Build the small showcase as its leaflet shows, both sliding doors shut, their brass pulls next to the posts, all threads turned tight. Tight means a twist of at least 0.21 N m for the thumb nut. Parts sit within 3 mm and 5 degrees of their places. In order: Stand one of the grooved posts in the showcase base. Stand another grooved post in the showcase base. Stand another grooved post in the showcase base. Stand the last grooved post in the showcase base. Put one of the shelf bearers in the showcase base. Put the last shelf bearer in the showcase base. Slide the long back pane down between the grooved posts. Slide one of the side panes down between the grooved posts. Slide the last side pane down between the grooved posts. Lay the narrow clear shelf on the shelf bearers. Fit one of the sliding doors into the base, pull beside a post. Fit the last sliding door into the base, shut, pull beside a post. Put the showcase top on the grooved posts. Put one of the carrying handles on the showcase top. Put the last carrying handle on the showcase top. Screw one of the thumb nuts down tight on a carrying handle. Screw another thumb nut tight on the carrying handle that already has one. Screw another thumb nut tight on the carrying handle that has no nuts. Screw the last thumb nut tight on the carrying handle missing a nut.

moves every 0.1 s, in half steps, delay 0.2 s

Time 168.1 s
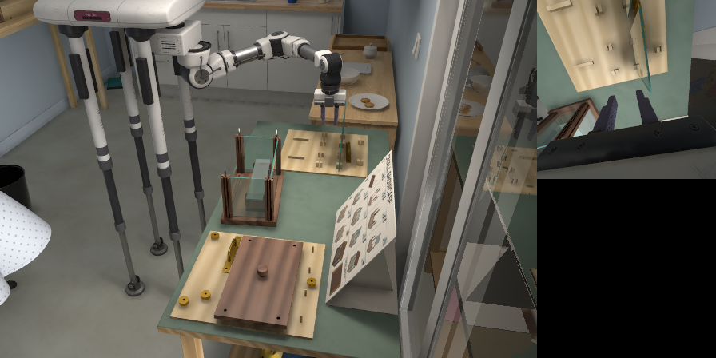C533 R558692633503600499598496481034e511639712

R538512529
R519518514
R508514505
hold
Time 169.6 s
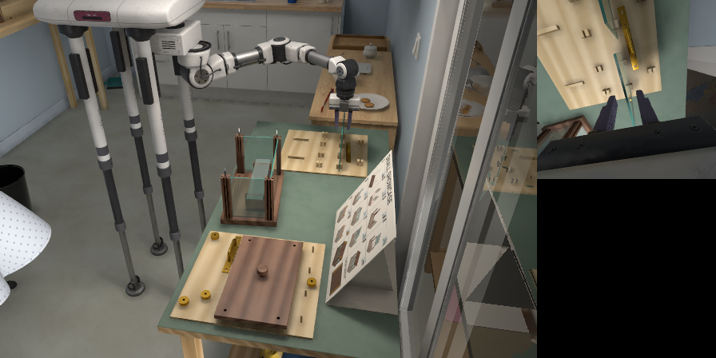C533 R571703642501600500598499480034e512644712

R500516500
hold
hold
R500500500500500500466
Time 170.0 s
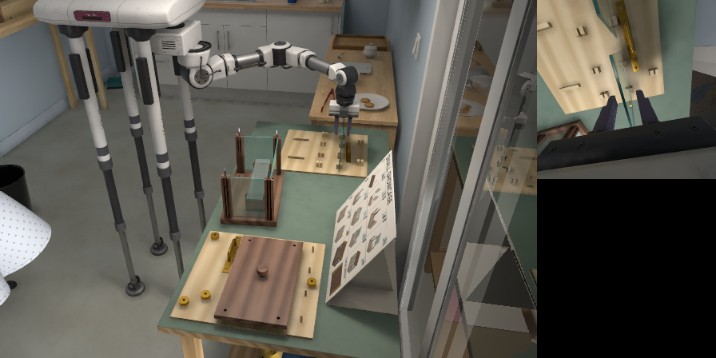C533 R571708642501600500598499480034e512649712

hold
hold
hold
hold
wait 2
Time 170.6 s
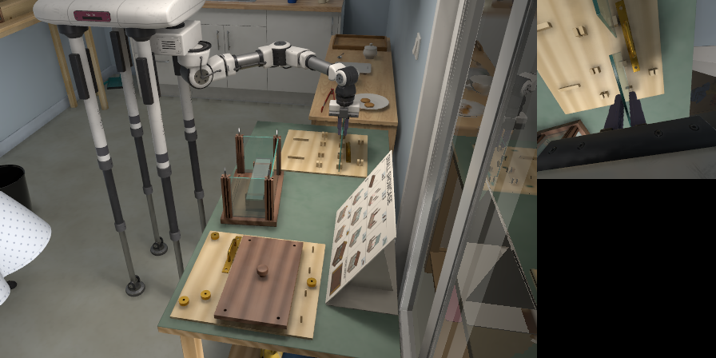C533 R571708642501600500598499480004e512649712

hold
R500482500
R500460500
R500432500
R500410500
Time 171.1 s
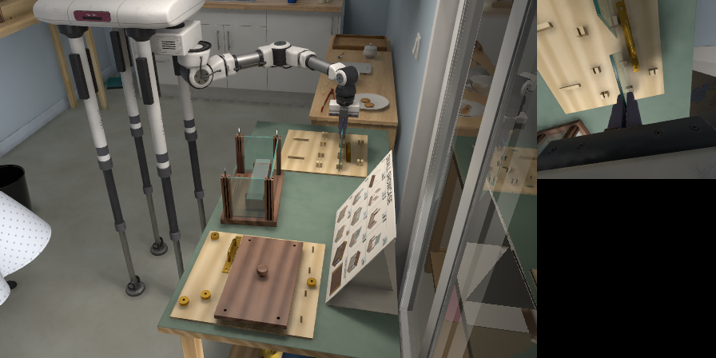C533 R571707642501600500598499480004e512648712

R498398498
R492394495
R477400486
R460410473500498500500
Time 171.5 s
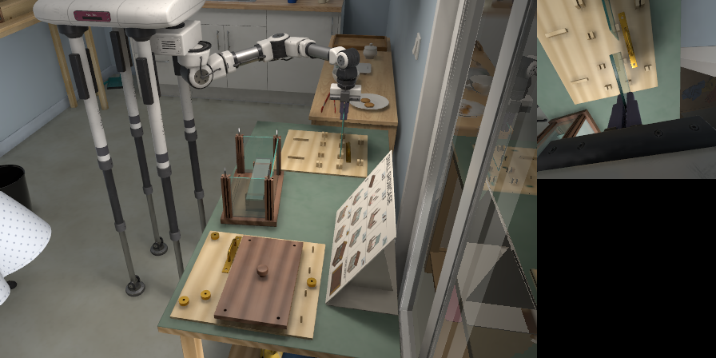C533 R571689642501600500598499481004e512639711

R440428459
R426448450
R417464445500498502500
R413472443
